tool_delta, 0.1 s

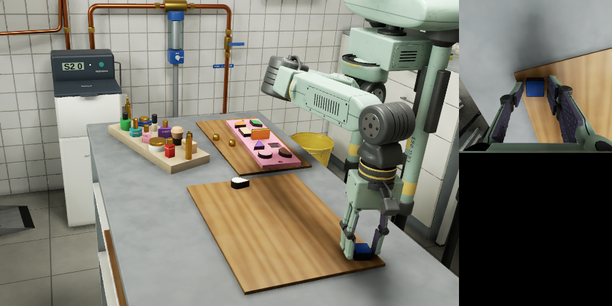R 277 511 739, 0 100 0, -100 0 -8, 44. Base. Camera 545, 2 41 91, 100 -5 0

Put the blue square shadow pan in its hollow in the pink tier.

R500500500500501500478
